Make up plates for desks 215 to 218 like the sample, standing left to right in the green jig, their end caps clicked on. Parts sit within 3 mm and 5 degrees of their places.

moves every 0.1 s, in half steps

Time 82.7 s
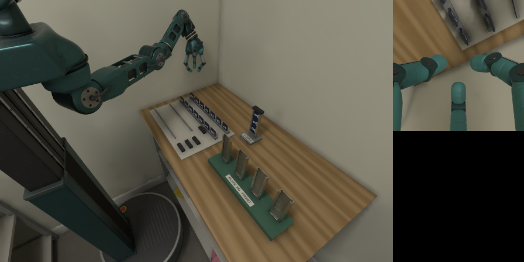C543 R491615496495600508412492547032t500476653i521512652m479512652e449577445

hold
hold
hold
hold
R500502500
R500512500e500512500
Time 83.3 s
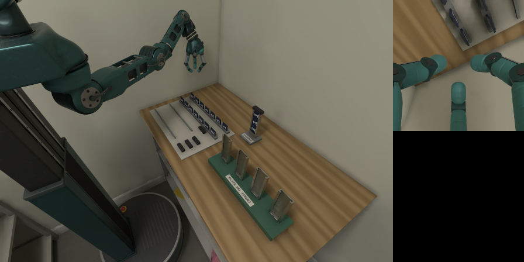C543 R491615496495600508412492548032t500476653i521512652m479512652e449577445

R500528500e500528500
R500542500e500542500
R500552500e500552500
R500558500e500556500
R500554500e500552500
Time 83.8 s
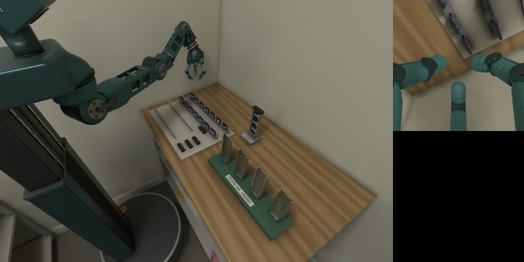C543 R491628496495600508412492548032t500476653i521512652m479512652e449588444

R500546500e500546500
R501544498e500546500
R501544498e500544500
R500536500e500538500
R500526500e500530500
